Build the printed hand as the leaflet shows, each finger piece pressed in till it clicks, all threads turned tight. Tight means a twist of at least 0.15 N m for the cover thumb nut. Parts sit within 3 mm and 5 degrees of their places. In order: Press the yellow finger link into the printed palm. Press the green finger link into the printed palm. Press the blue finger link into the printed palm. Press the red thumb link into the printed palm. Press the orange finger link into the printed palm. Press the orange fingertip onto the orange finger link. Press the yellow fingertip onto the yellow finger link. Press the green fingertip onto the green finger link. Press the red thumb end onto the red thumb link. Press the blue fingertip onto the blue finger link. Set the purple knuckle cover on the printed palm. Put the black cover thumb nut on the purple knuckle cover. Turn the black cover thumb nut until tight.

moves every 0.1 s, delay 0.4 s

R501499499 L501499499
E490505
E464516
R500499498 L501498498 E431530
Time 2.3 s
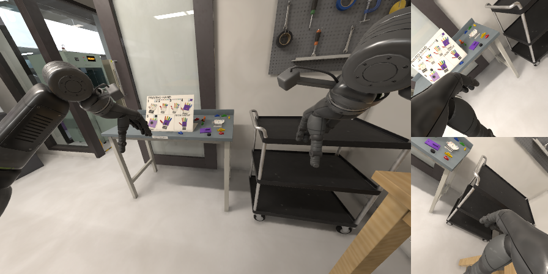C526 R561547324500600500534500594096t515488623i521606624m504606625r487607622l472604602e608529252 L439550353500600500466500406096t515512623i521394624m504394625r487393622l472396602e383550292 E520517

E403542
E392547
E402543
E432531
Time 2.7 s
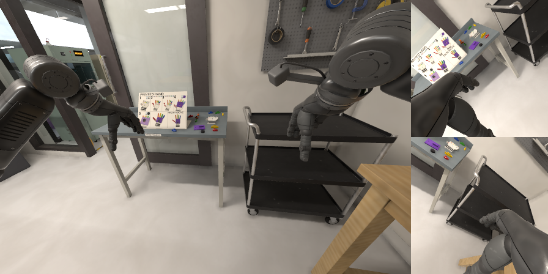C528 R554546329500600500527500596096t515488623i521606624m504606625r487607622l472604602e606528260 L430549349500600500473500404096t515512623i521394624m504394625r487393622l472396602e379549283 E516519

hold
hold
hold
hold
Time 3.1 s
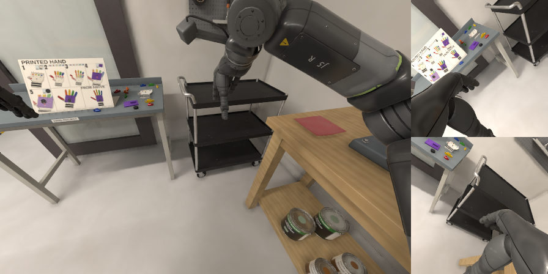C539 R507542343500600500485500599096t515488623i521606624m504606625r487607622l472604602e583524302 L386545310500600500515500401096t515512623i521394624m504394625r487393622l472396602e366545230 E491529

hold
hold
hold
Rm500497500
Ri498500500m500480498r500487501l500497502
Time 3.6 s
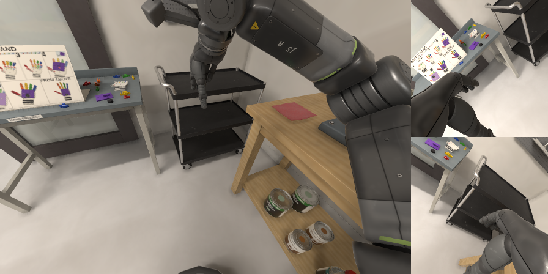C541 R498542344500600500477500597096t515488623i521606624m504606625r487607622l472604602e576523309 L380544301500600500523500403096t515512623i521394624m504394625r487393622l472396602e367544220 E486532

Ri496500500m501453483r500460494l502476507
Ri495500500m502445459r502439468l506444494
Rm502462454r503450451l507440465
Ri498500500m501485468r502476457l504463454
Rr501495479l501492467
Rm500499496l500501486
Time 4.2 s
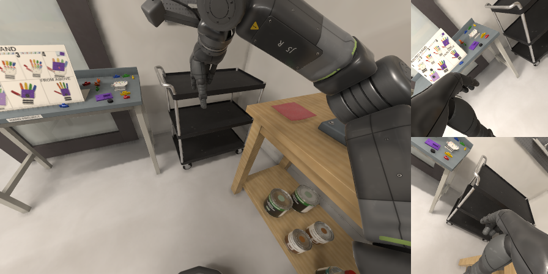C541 R498542344500600500477500597085t515488623i518605624m505569616r487577620l473588608e576523309 L380544301500600500523500403096t515512623i521394624m504394625r487393622l472396602e367544220 E486532

Rr500500495l501501494
Rr500501495
R500500498499500502500
R498501496497501504500
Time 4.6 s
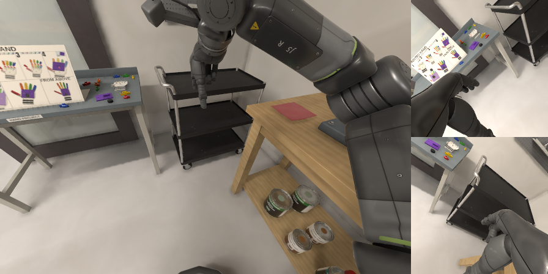C541 R498542344500600500477500597072t515488623i515605624m506543575r490539571l478539564e576523309 L380544301500600500523500403096t515512623i521394624m504394625r487393622l472396602e367544219 E486532

R496502494495502506500e503500499
R494503493493502509500e505499498
R492503490491503511500e507500498 L501498499
R490503488488504514500e505501499
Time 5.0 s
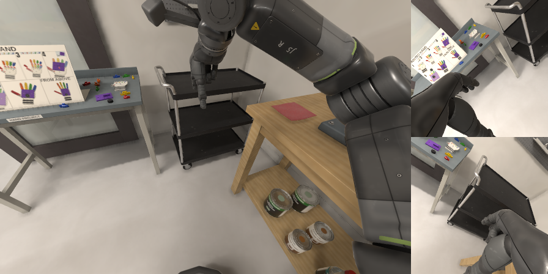C541 R497542344498600499477501597072t515488623i515605624m506543574r490540566l479539559e577523309 L380544301500600500523500403096t515512623i521394624m504394625r487393622l472396602e367544220 E486532

R488502485486506516500e506502499
R487501484483507518500e508504499
R486497482480508519500e511502497
R486495480476510521500e511503497
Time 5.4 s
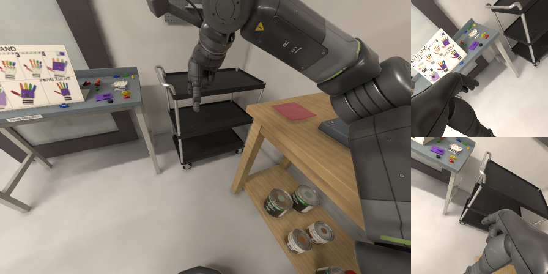C541 R493544340484598487480509598072t515488623i515606624m506543574r490540566l479539559e578524309 L380544301500600500523500403096t515512623i521394624m504394625r487393622l472396602e367544220 E486532

R485490479474512522500e511503497
R485486480470515523500e511503497
R486479482466516524500e512502496
R489476485462518524500e514506496
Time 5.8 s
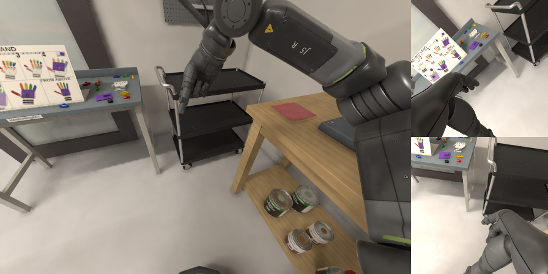C541 R486543332457584466486531594072t515488623i515606624m506543574r490540566l479539559e582524308 L380544301500600500523500403096t515512623i521394624m504394625r487393622l472396602e367544219 E486532

R492471490458519523500e514507496
R495467497454520523500e516505494
R499462504451521523500e516503493
R504461510448520523500e515506494
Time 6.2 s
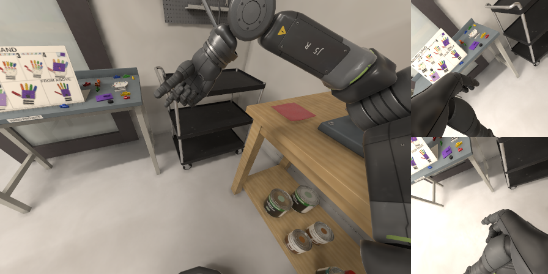C541 R477535324425543450488566574072t515488623i515606624m506543574r490540566l479539559e587525307 L380544301500600500523500403096t515512623i521394624m504394625r487393622l472396602e367544220 E486532

R508460517444520524500e514506494
R511461523442519525500e514507494
R513460525443517526500e512507495
R514465525445515527500e511509496
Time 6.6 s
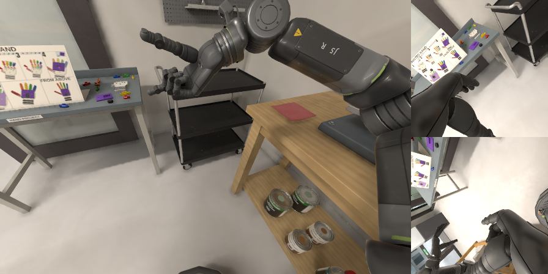C541 R475518324407483468475595521072t515488623i515606624m506543574r490540566l479539559e593527304 L380544301500600500523500403096t515512623i521394624m504394625r487393622l472396602e367544220 E486532

R515473525449514526500e508507497
R516484525451513524500
R518493525453513522500
R520506525453513519500
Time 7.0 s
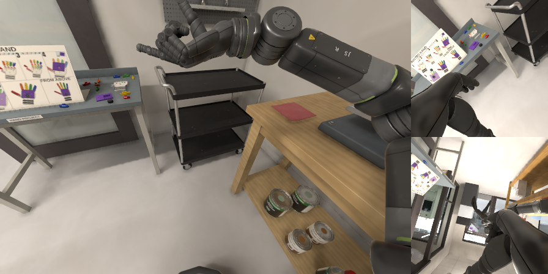C541 R479500336420446525440569459072t515488623i515606624m506543574r490540566l479539559e599529301 L380544301500600500523500403096t515512623i521394624m504394625r487393622l472396602e367544220 E486532

R520517522453513517500
R521527518453514515500e505507498
R521535513454514513500
R520543508455514510500
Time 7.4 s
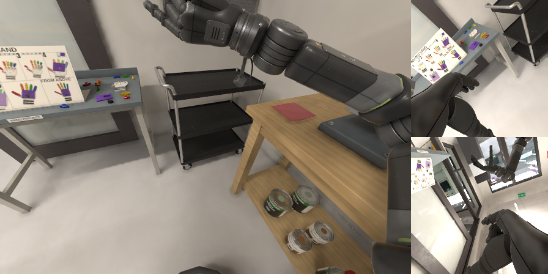C541 R487496350448460575416507446072t515488623i515606624m506543574r490540566l479539559e602532300 L380544301500600500523500403096t515512623i521394624m504394625r487393622l472396602e367544220 E486532

R520547500457515508500
R521550492459515506500e505505498
R521550486461515504500e504507499
R521548481462514502500e503505499
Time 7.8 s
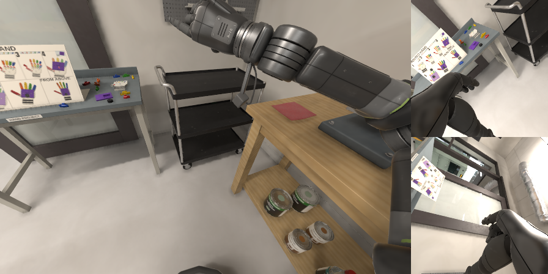C541 R496511358468512594412459476072t515488623i515606624m506543574r490540566l479539559e605534298 L380544301500600500523500403096t515512623i521394624m504394625r487393622l472396602e367544219 E486532

R522544477464514500500e503501498
R521538474466514499500e504500498
R519529473469513499500e502499499
R517520473473511499500e500500500
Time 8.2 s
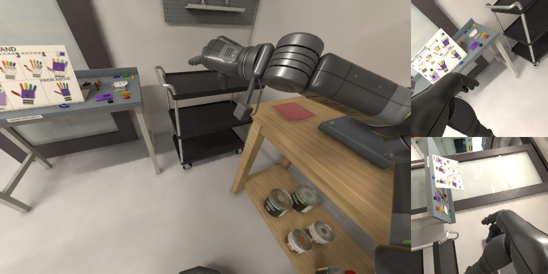C541 R505534354484563576416451523072t515488623i515606624m506543574r490540566l479539559e607537298 L380544301500600500523500403096t515512623i521394624m504394625r487393622l472396602e366544220 E486532

R515514475477509499500
R512509477480507500500
R510505479483506500500
R509502482486504499500
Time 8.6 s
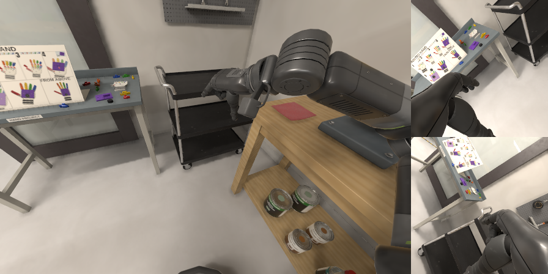C541 R514550341496591540424471558072t515488623i515606624m506543574r490540566l479539559e609537296 L380544301500600500523500403096t515512623i521394624m504394625r487393622l472396602e367544220 E486532

R507501485488503499500
R506500487490503500500
R504499490493502500500
R504499493496501499500
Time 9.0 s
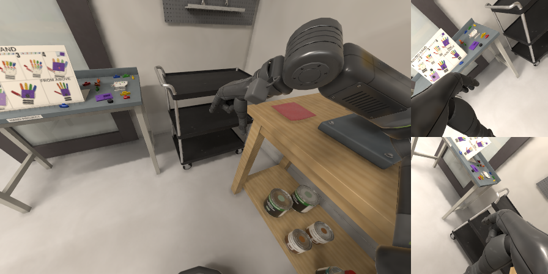C541 R518555331499599514430489571072t515488623i515606624m506543574r490540566l479539559e609537296 L380544301500600500523500403096t515512623i521394624m504394625r487393622l472396602e366544220 E486532

R502499496498501500500
R501499498499500500500
hold
hold
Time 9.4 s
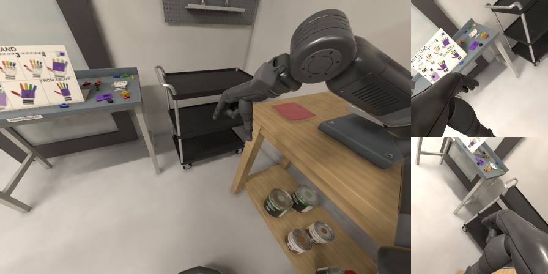C541 R520555326500600501433499574072t515488623i515606624m506543574r490540566l479539559e610536295 L380544301500600500523500403096t515512623i521394624m504394625r487393622l472396602e366544220 E486532

hold
hold
hold
R502498499
hold
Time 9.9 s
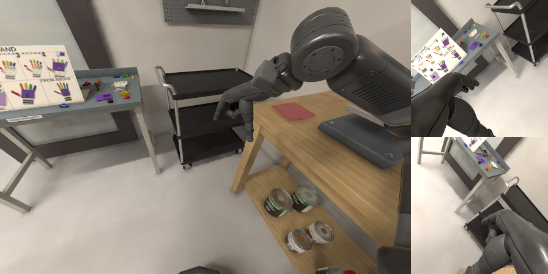C541 R521555325500600500433500574072t515488623i515606624m506543574r490540566l479539559e610536295 L380544301500600500523500403096t515512623i521394624m504394625r487393622l472396602e366544220 E486532

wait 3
Li498500500m500512501r500507501l500501500
Li496500500m500543488r500533498l502518507
Li495500500m501558464r501561474l505549500
Lm502543455r502554453l507562474
Li498500500m502519466r499529452l504543454
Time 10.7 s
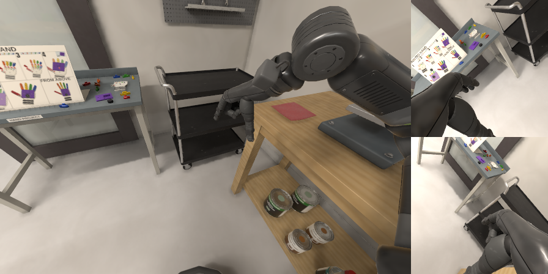C541 R521555325500600500433500574072t515488623i515606624m506543574r490540566l479539559e610536295 L380544301500600500523500403096t515512623i521394624m504394625r487393622l472396602e366544220 E486532

Lm501504486r500507473l502515462
Lm500502493r501501489
Lm500501495r501500495
Rt500505501i500496501 Lt500495501i500505501l500499496
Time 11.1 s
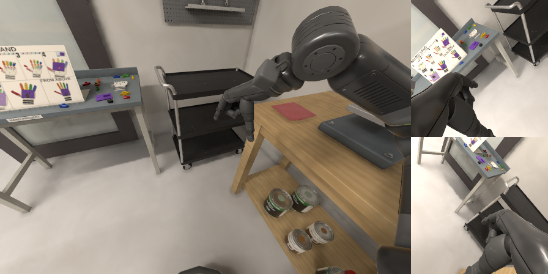C541 R521555325500600500433500574072t515488623i515606624m506543574r490540566l479539559e610536295 L380544301500600500523500403072t515512623i516396624m505454586r488458586l478456591e366544220 E486532

Rt500510502i500490502 Lt500490502i500510502
Rt500511501i500488501 Lt500488501i500512501
Rt500513500i500487500 Lt500487500i500513500
Rt500510500i500489500 Lt500490500i500511500
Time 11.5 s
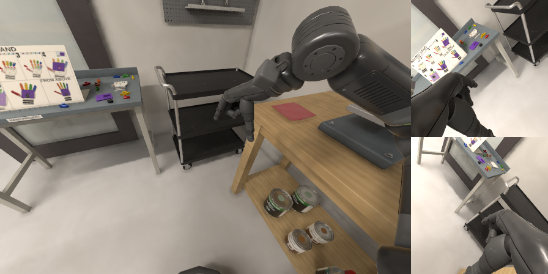C541 R521555325500600500433500574072t515488623i515605624m506543574r490540566l479539559e610536295 L380544301500600500523500403071t515512623i515395624m506457575r490460567l479461563e366544220 E486532

Rt500511500i500488500 Lt500489500i500512500
Rt500512500i500488500 Lt500488500i500512500
Rt500511500i500488500 Lt500489500i500512500
Rt500510500i500488500 Lt500490500i500512500
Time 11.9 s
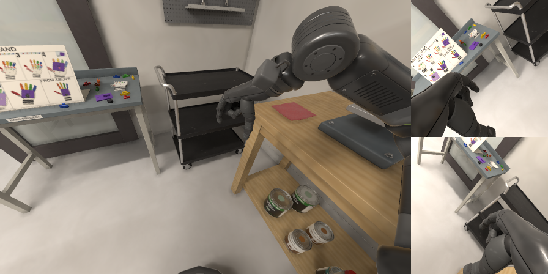C541 R521555325500600500433500574049t515503625i516590625m506543574r490540566l479539559e610536295 L380544301500600500523500403048t515497625i516411625m506457574r490460566l478460560e366544220 E486532

Rt500509500i500488500 L502498498t500491500i500512500
Rt500509500i500489500 Lt500491500i500511500
Rt500510500i500494500 Lt500490500i500506500
Rt500503499i500496499 Lt500496499i500505499
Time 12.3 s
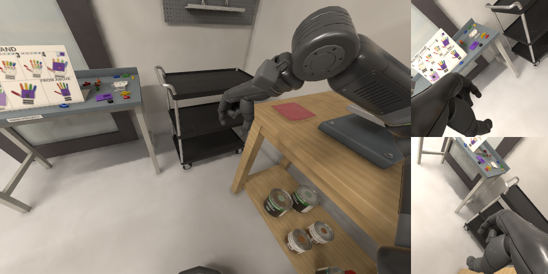C541 R521555325500600500433500574028t515516625i516575626m506543574r490540566l479539559e610536295 L380544301500600500523500403027t515484625i516426626m506457574r490460566l478460560e366544220 E486532

Rt502518494i503480493m500500498r500500498l500500499 Lt501481494i503520493m500500498r500500498l501500498
Rt500503500i500499500m500501500r500500499l500500501 Lt500497500i500501500m500499500r501500500l501500500
Rm500500501r500500501l500500501 Lt501491498i501507498m500500499r500500499l501500499 B503500502
Rt499496502i499505502m500500501r500500501 Lt499507502i498490503m500500501r500500501l500500501 B507499505
